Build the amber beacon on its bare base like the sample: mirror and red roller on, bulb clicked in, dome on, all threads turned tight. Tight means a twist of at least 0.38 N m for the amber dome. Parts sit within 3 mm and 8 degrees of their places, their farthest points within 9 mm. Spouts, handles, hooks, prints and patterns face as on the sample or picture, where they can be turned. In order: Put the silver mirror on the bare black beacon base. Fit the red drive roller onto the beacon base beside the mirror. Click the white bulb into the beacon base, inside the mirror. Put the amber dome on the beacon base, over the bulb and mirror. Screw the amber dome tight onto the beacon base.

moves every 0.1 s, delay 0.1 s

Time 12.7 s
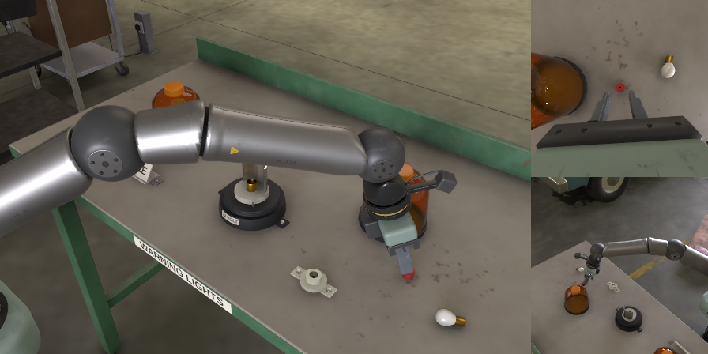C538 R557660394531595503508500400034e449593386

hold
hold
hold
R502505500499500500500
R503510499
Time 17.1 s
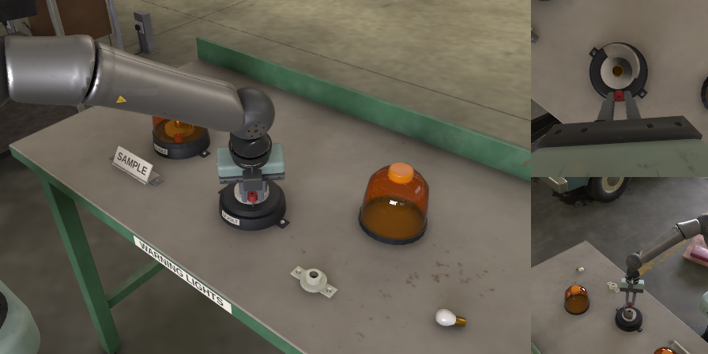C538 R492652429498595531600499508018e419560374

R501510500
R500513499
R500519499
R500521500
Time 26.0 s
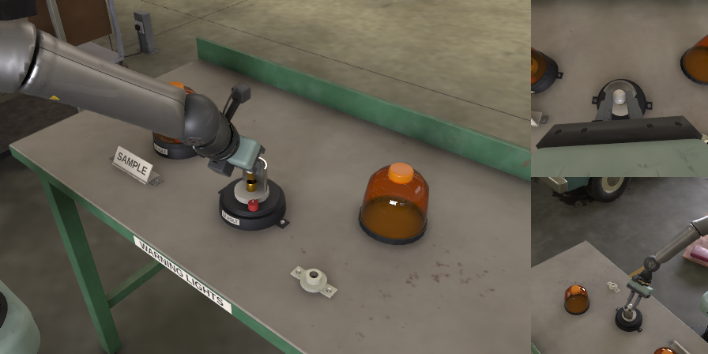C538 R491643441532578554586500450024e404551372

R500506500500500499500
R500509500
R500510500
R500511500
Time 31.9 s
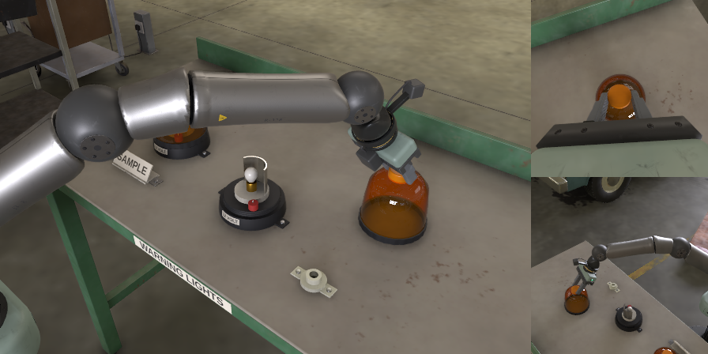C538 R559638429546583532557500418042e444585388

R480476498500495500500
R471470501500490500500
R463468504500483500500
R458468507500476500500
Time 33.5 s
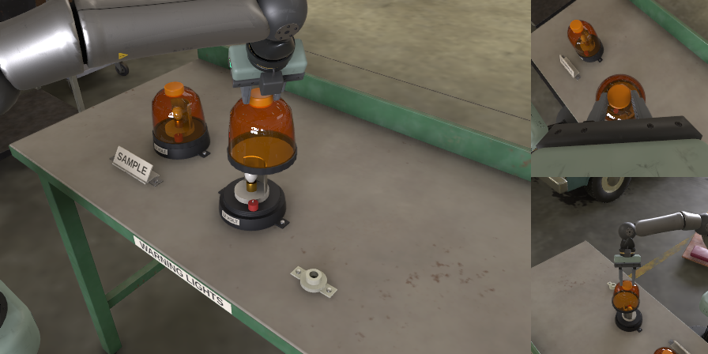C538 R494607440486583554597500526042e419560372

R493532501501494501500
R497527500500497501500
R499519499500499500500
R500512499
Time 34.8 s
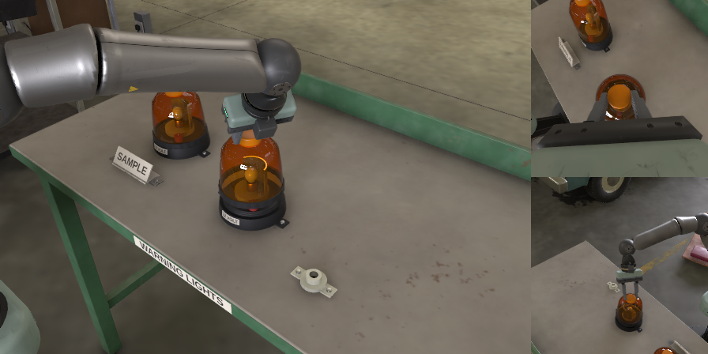C538 R491627441481583553594500534042e423563370

R500507500
hold
hold
hold
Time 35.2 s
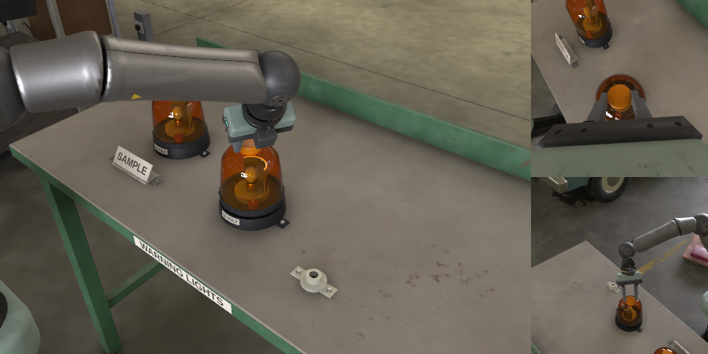C538 R491630440481583553594500534042e423563370

R500500501500500500510
hold
R500500500
hold
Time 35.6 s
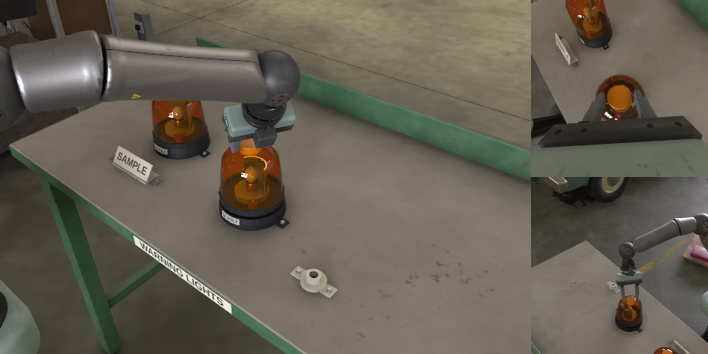C538 R491630441481583553594500534052e423563370

R500501500496500499500
R499502500489500496500
R499502501484500494500
R500501500483500494500
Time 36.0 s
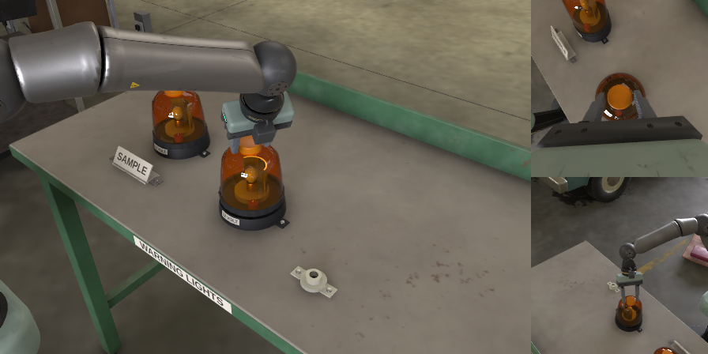C538 R491630441485590541594500534052e421561375

R501502499483500494500
R500502499483500494500
R499501500482500493500
R500500500482500493500
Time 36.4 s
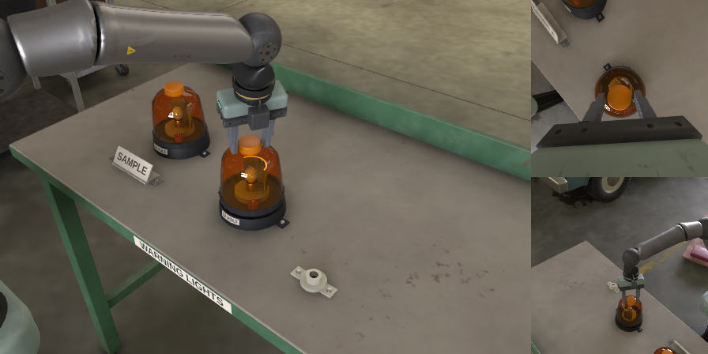C538 R491631441494599516594500534052e419559384

R500500500486500495500
R501500499491500497500
R500500499495500498500
R500500500
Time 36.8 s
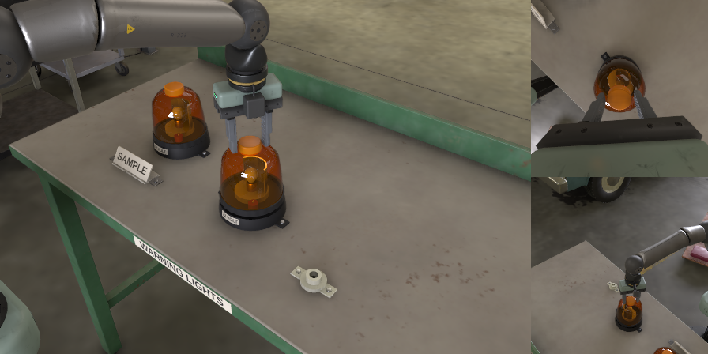C538 R491631440500600500594500534052e418559389

hold
hold
R500500500500500500482
hold
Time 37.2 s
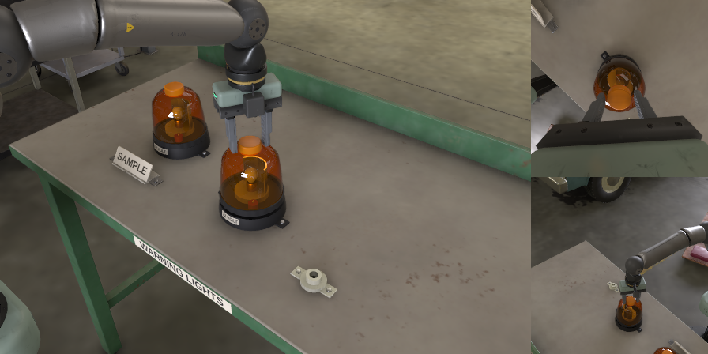C538 R491631440500600500594500534042e418559389

hold
hold
R500501500500508500500
R500501500500522500500
R500502500500535500500
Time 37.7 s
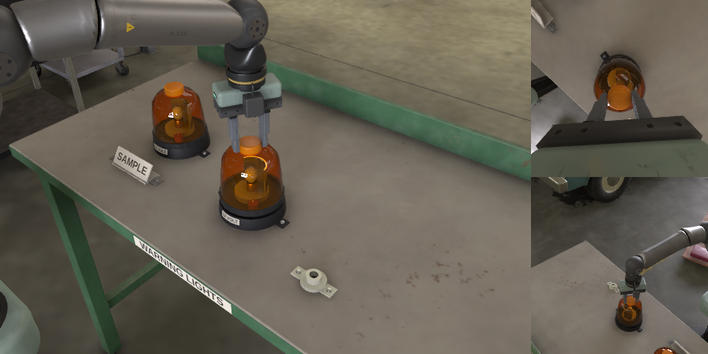C538 R491631440500600500597500525042e417559390

R500502500500546500500
R500502500500551500500
R500502500500553500500e497499506
R499502500500553500500
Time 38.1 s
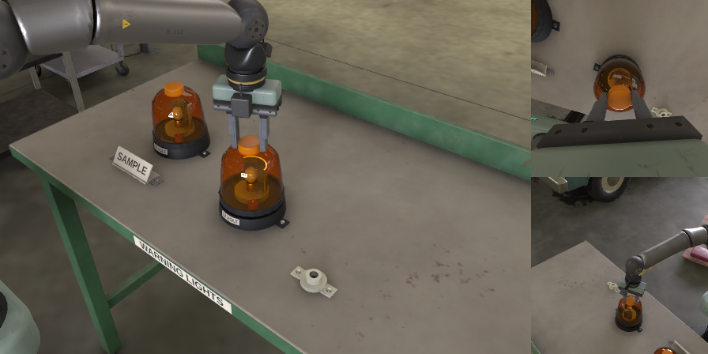C538 R491631440500600500590500457042e415558393

R499502500500553500500
R499502500500553500500
R499502500500553501500
R499502500500554501500
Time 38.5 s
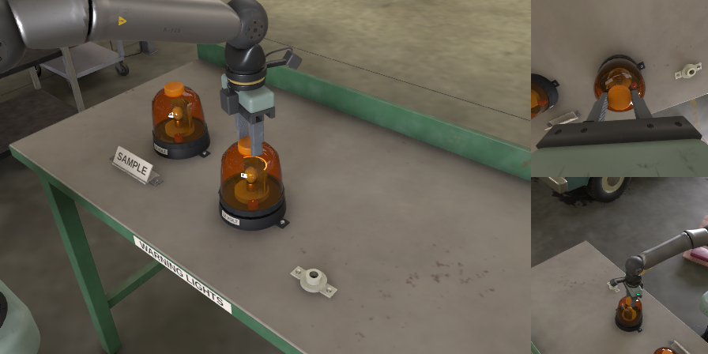C538 R491631440501600500531500405042e413557397

R499502500500553501500
R499502501500553500500
R499502501500553500500
R499502501500553500500
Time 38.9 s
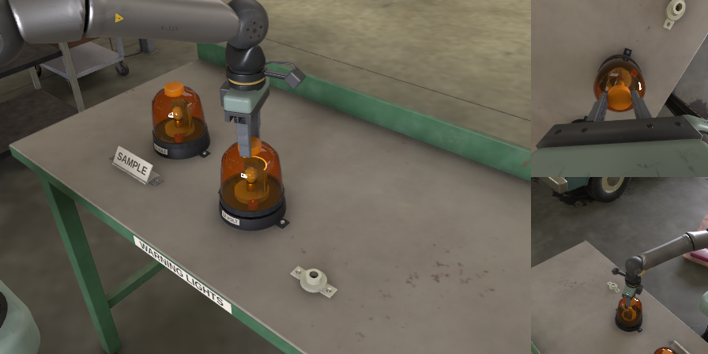C538 R491631440500600500453500412042e411557401

R499502501501553500500
R499501501501553500500e498500505
R499501501500553500500
R499501501500554500500
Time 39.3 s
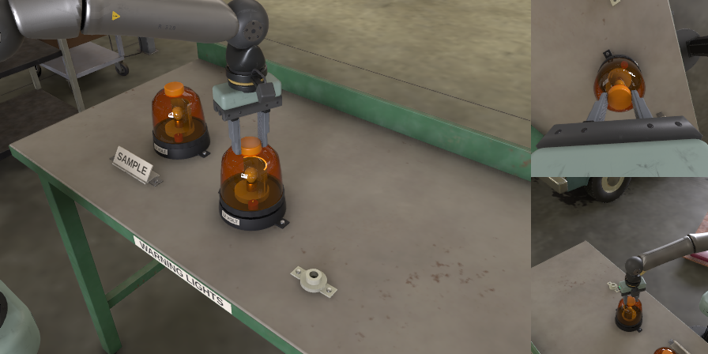C538 R491631440500600500404500473042e410557403

R500501501500553500500
R500501501500553500500
R500501501500553500500
R500501501500547500500
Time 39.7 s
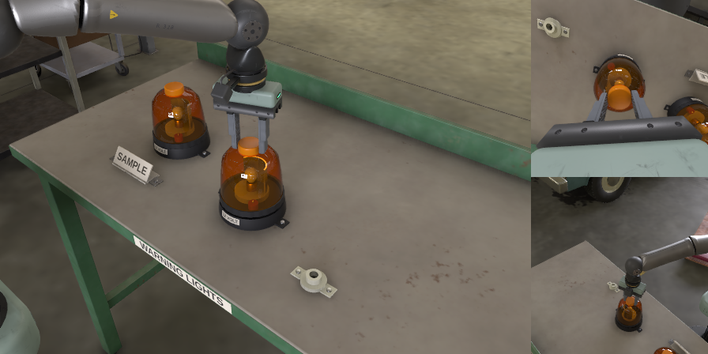C538 R491632440500600500414500552042e408558407

R500500501500538500500
R500500501500525500500
hold
R500500501500502499500
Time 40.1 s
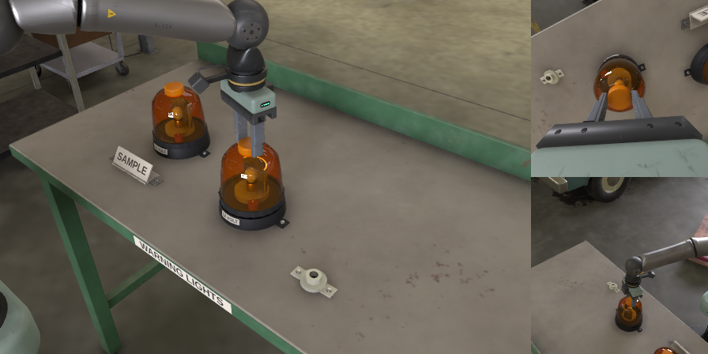C538 R491632440500600500449500586042e408558409

hold
hold
R500500501500499500510
hold
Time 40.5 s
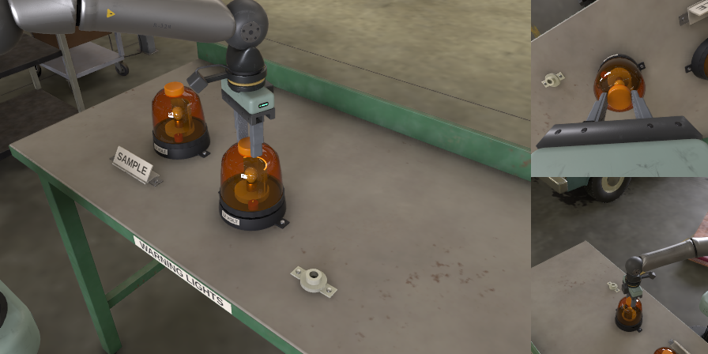C538 R491632440500600500449500586042e407558409

hold
hold
R500500500500493500500
R500500500500479500500
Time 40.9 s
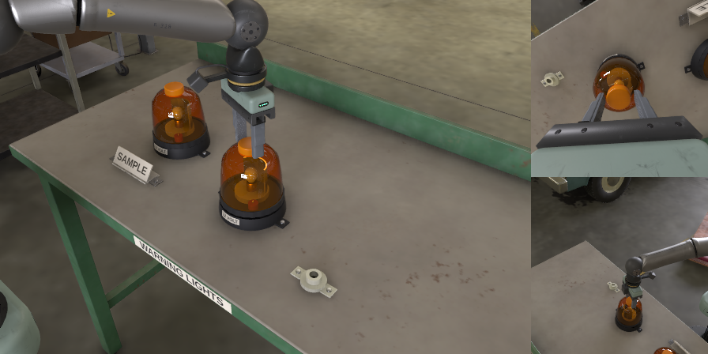C538 R491632441500600500445500584052e407558409

R500500499500465500500
R500500499500455500500e504499489
R500500500500449500500
R501500500500448500500
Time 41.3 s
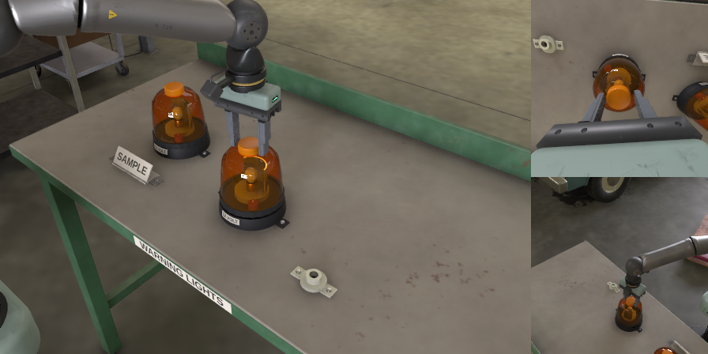C538 R491632440500600500406500535052e409557405

R500500501500448500500
R500500500500448500500
R500500499500448500500
R500500500500448500500
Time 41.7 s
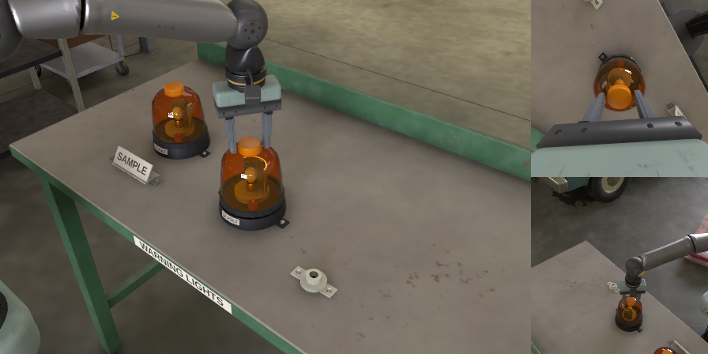C538 R491632440500600500409500458052e410557402

R500500500500448500500
R500500500500448500500
R500500500500448500500
R500500500500448500500
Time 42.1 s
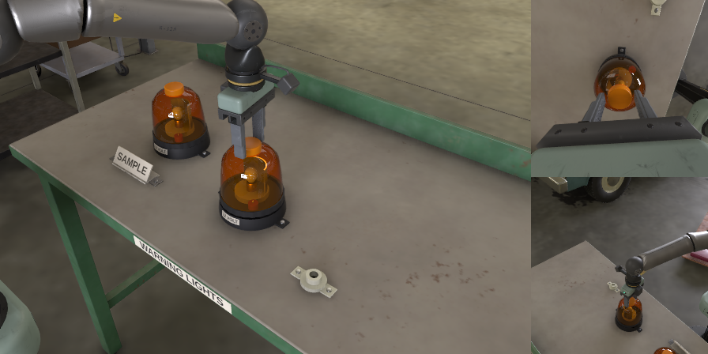C538 R491632440500600500466500406052e412557399

R500500500500448500500e507501490
R500501500500448500500
R500500499499448500500
R500500500499448500500
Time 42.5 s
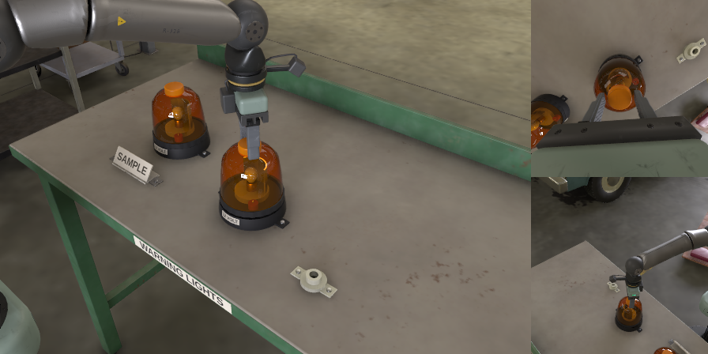C538 R491632440500600500543500410052e414558395

R500500501500448500500
R500500500500448500500
R500500500500448500500
R500500500500448500500
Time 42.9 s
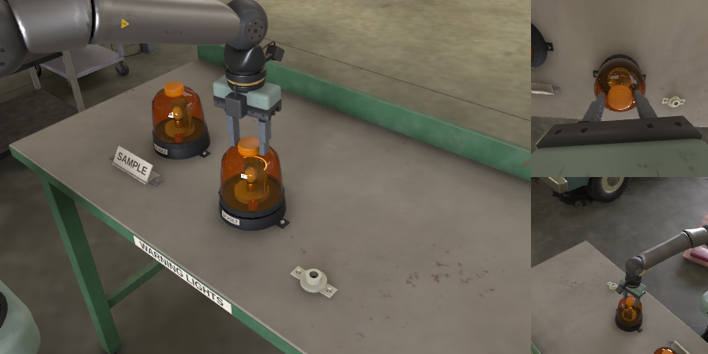C538 R491632440500600500595500467052e416558392

R500500500500448500500
R500500500500448500500e508504489
R500500500500448500500
R500500499500448500500
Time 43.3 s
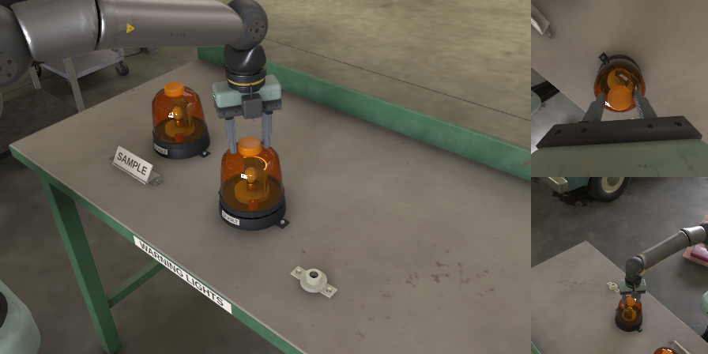C538 R491632440500600500590500544052e418560388

R499500500500448500500
R500501500500448500500
R500500500500448500500
R500500500500448500500
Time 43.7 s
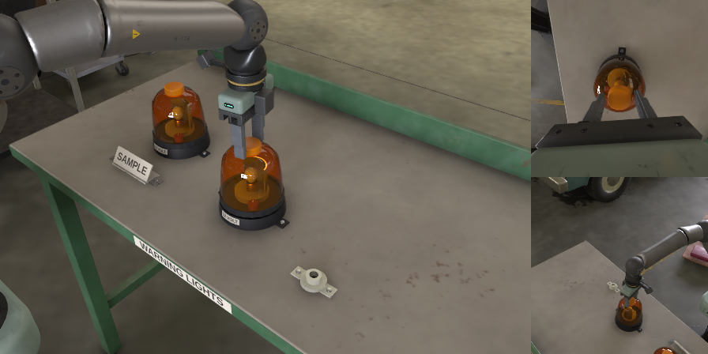C538 R491632440500600500531500595052e421561384

R501500500500448500500
R500500500500448500500e510507488
R500500500500455500500
R500500500500468500500
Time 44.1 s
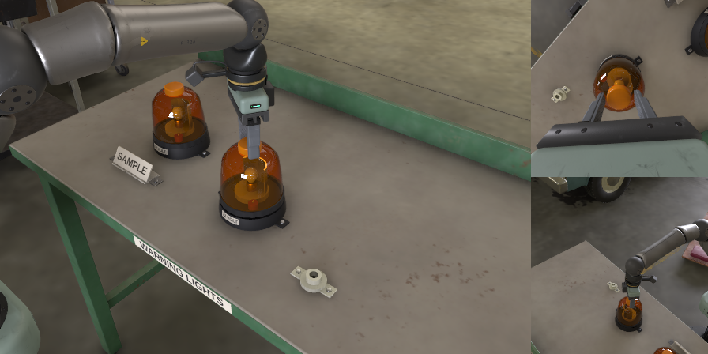C538 R491632440500600500458500591052e425564380

R500500501500481500500
R500500500500492500500
hold
hold
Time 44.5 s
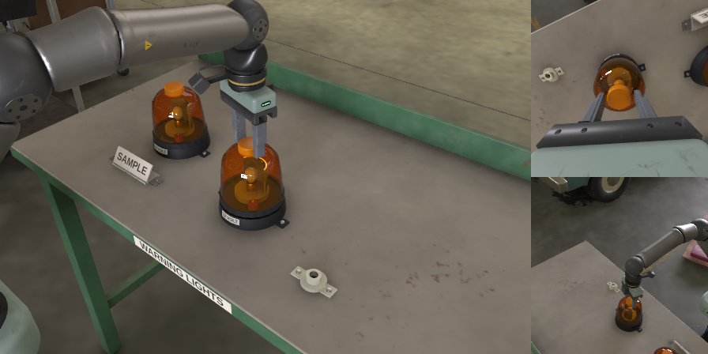C538 R491632440500600500443500582052e425564379

R500500500500500500481
hold
hold
hold
R500500500500508500500
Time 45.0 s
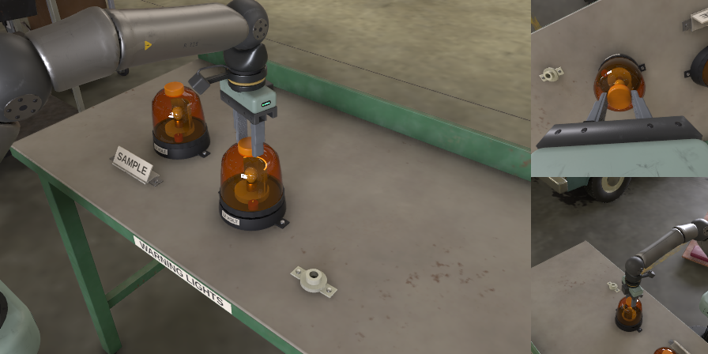C538 R491632440500600500443500582042e425564379

R500501500500522500500
R500501500500535500500
R499501501500544500500
R499501501500549500500
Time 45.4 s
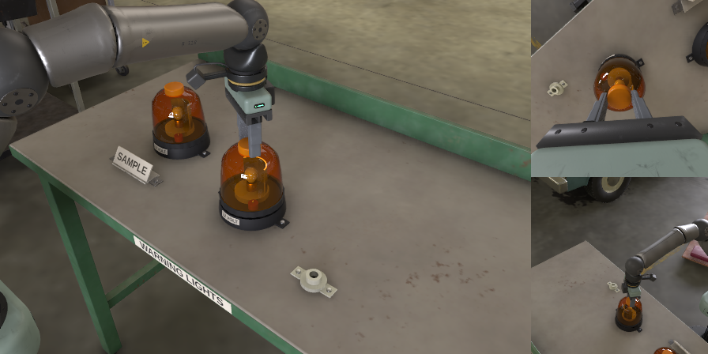C538 R491632440500600500478500598042e423562382

R499501501500551500500
R500501500500552500500
R500501501500552500500
R500501501500551500500
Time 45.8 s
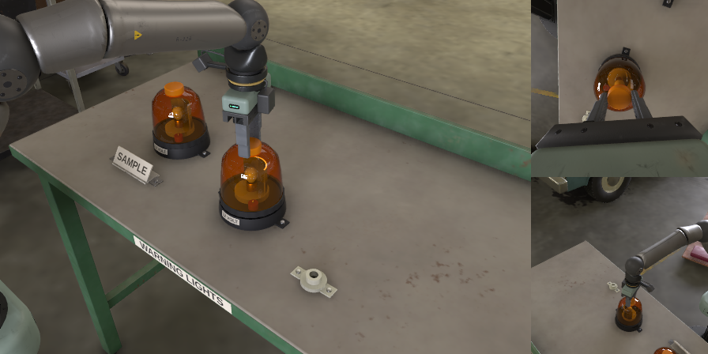C538 R491632440500600500554500584042e420560386

R499501501500551500500
R500501501500551500500e495497506
R500501501500551500500
R500501501500551500500
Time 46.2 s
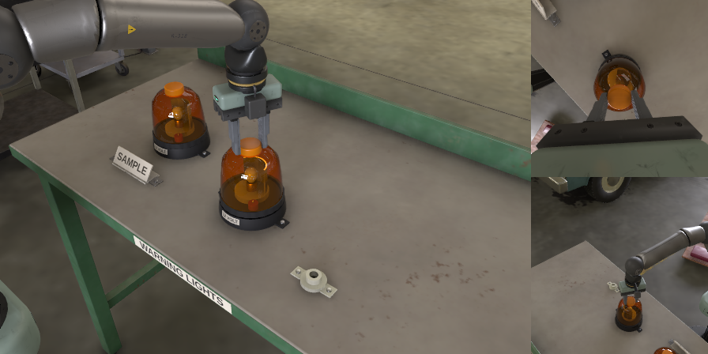C538 R491632440500600500597500522042e417559390

R500501501500551500500
R500501501500551500500
R500501501500552500500
R500501501500552500500
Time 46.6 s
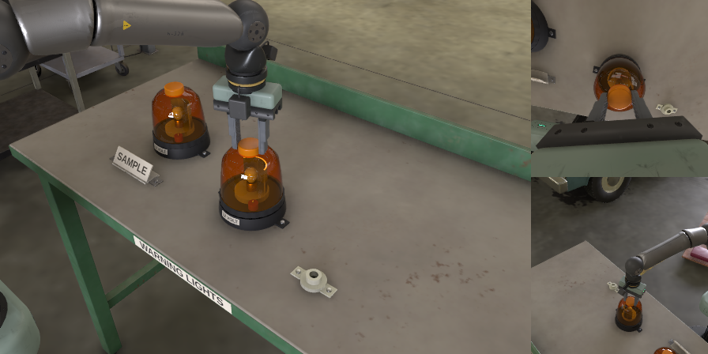C538 R491632440500600500585500447042e415558394

R500501501500551500500
R500501501500551500500
R500501501500551500500
R500501501500551500500e498500505
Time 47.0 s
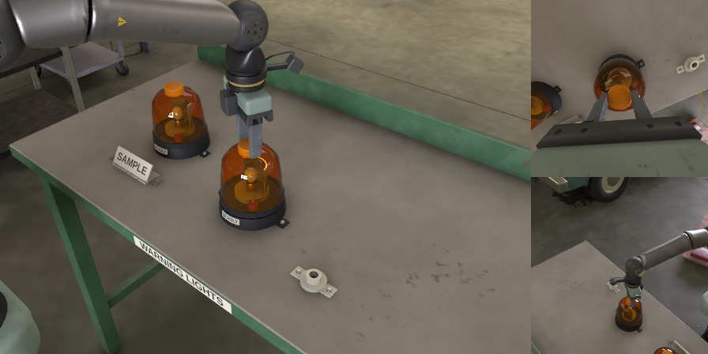C538 R491632440500600500522500403042e413557398

R500501501500551500500
R500501501500552500500
R500501501500552500500
R500501500500551500500
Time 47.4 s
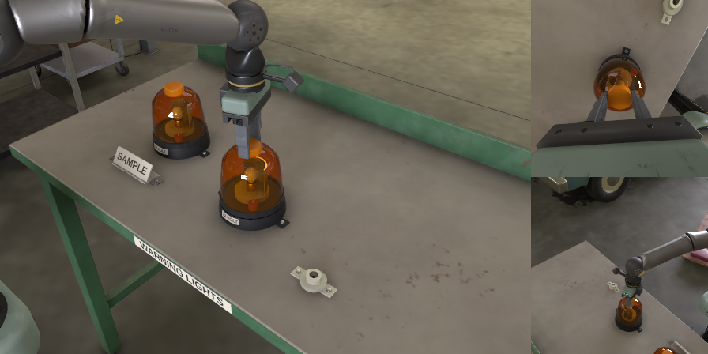C538 R491632440500600500447500415042e411557400

R500501500500551500500
R500501500500552500500
R500501501500552500500
R500501501500551500500
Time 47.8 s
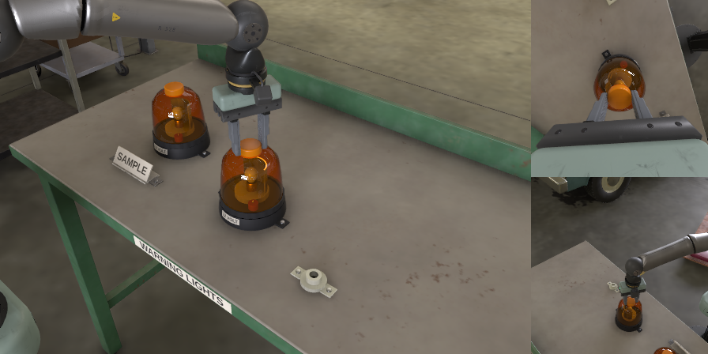C538 R491632440500600500403500477042e410557404

R500501500500551500500
R500501500500551500500
R500501500500551500500e498501505
R500501500500546500500
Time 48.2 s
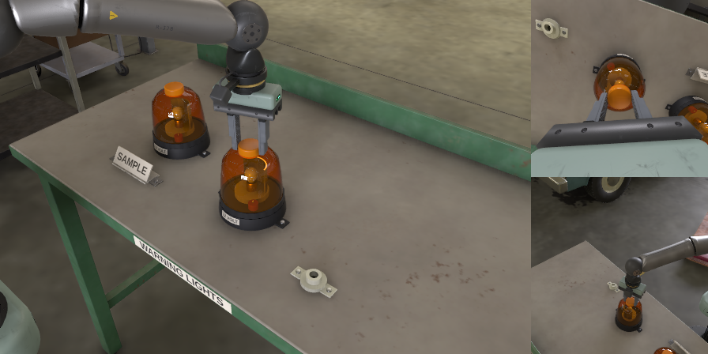C538 R491632440500600500415500552042e408558407

R500501500500537500500
R500500501500525500500
R500500501500512500500
hold
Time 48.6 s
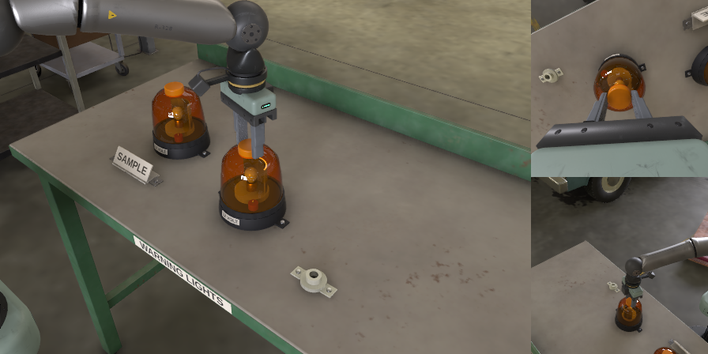C538 R491633440500600500448500585042e408558409

hold
R500500500500501500510
hold
hold
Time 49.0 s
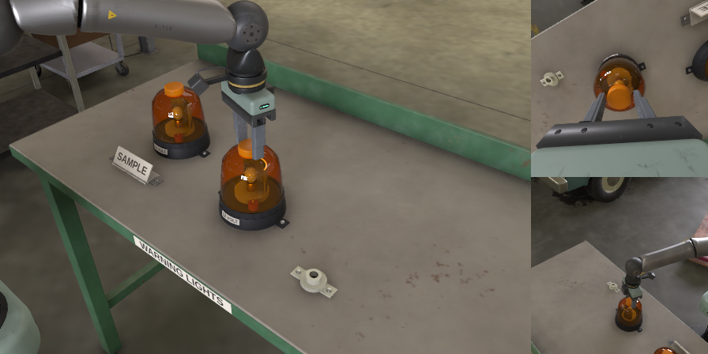C538 R491633440500600500448500585052e408558409

R500500500500501500500
R500500500500499500500
R500500500500490500500
R500500500500479500500
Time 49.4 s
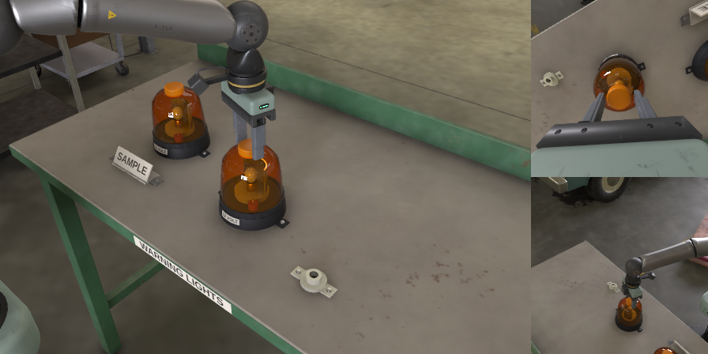C538 R491633440500600500443500582052e408558409

R500500500500470500500
R500500500500464500500
R500500500500462500500
R500500500500463500500
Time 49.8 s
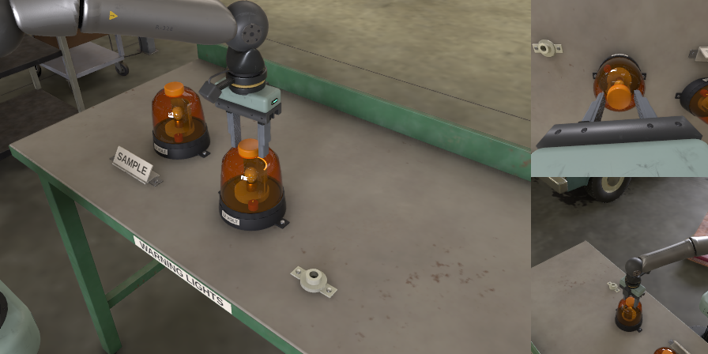C538 R491633440500600500410500544052e409558407

R500500500500471500500
R500500500500481500500
R500500500500491500500
hold
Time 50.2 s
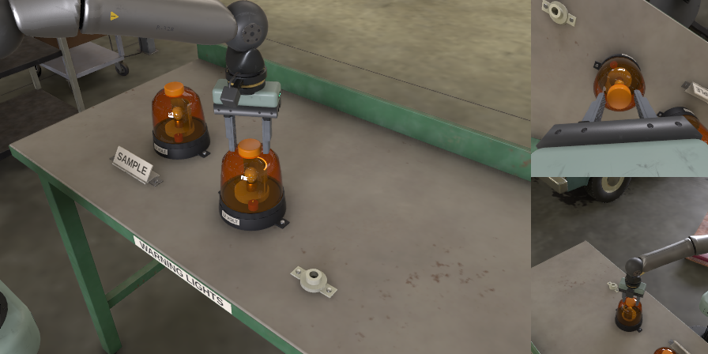C538 R491633440500600500401500514052e409558405

hold
R500500500500500500481
hold
hold
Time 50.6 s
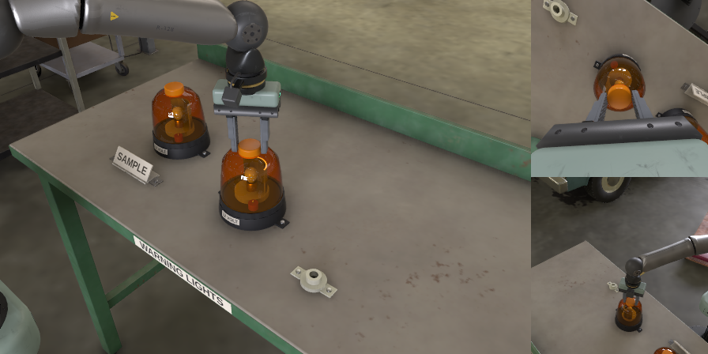C538 R491633440500600500401500514042e409558405

hold
R500500500500502500500
R500500500500510500500
R500500500500520500500
R500500500500530500500
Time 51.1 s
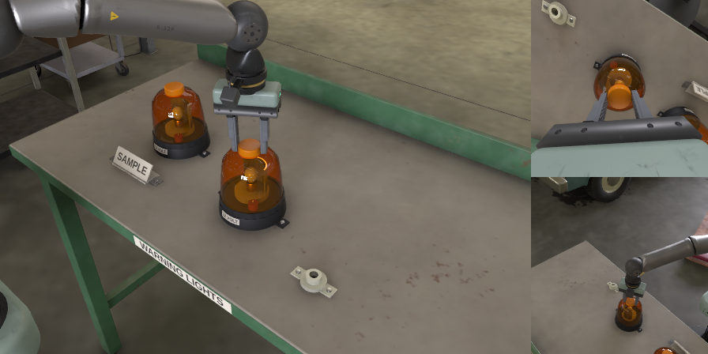C538 R491633441500600500403500525043e409558406

R499500500500534500500
R499500500500527500500
R499501500500518500500
R499501500500511500500
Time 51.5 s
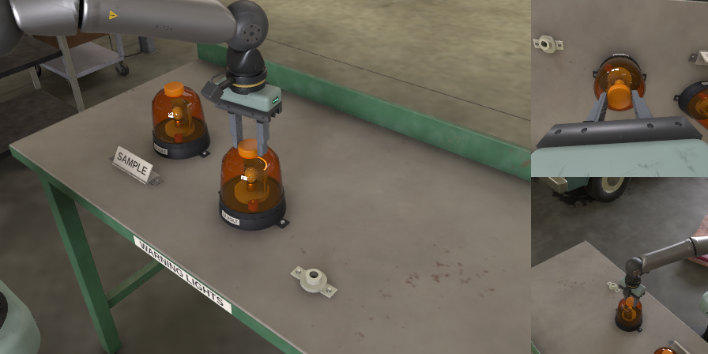C538 R491632440501600500418501557043e408558408

hold
hold
R500500500500500500500
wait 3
R500500500500500500517
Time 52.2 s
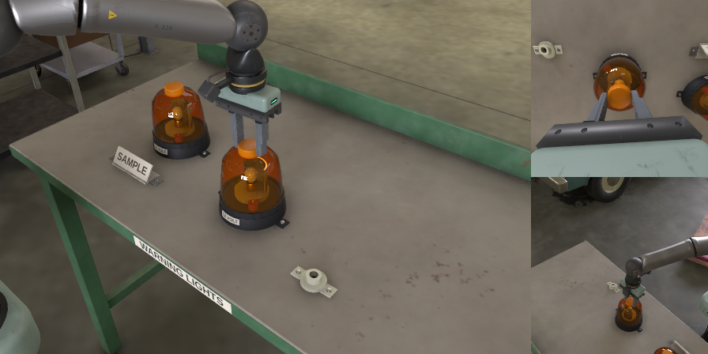C538 R491632441501600500419501559042e408558408

hold
hold
hold
R500499500
R499494500500502501500
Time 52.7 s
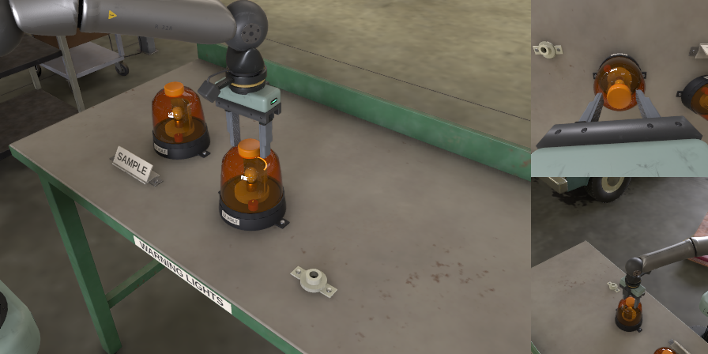C538 R491632441501600500419501559059e408558408

R499487500
R499476499500501500500
R497466498
R491467495
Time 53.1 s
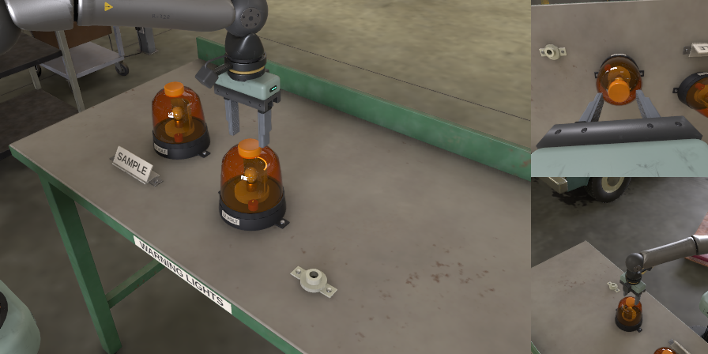C538 R490622440500600500420500561059e406557407

R486473493
R478482488
R470491485
R469497484
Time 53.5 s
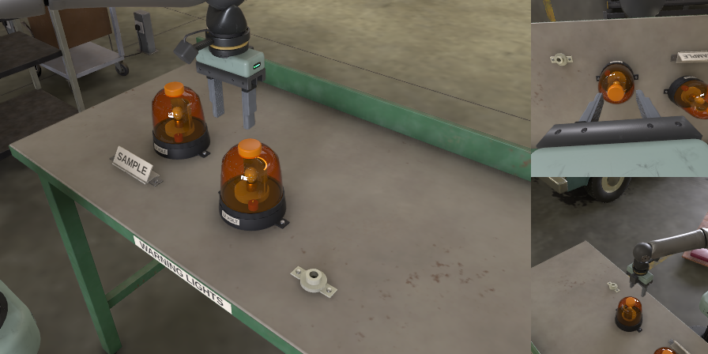C538 R481614435500600500420500561059e397551401

R472500486
R479501489
R486500493
R494500496
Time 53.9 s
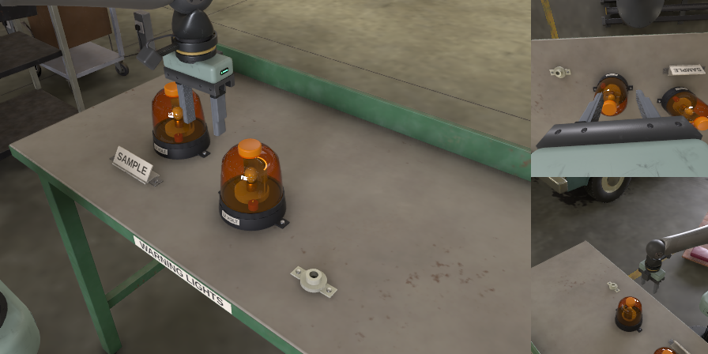C538 R472614430500600500420500561059e388547395

R498500499
hold
R500500500
hold
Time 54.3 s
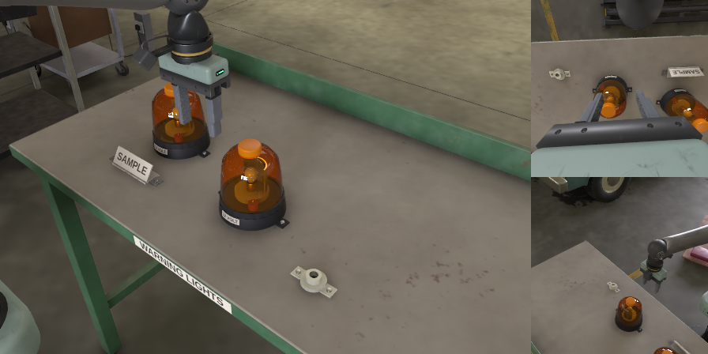C538 R471614430500600500420500561059e388547395

hold
hold
hold
hold
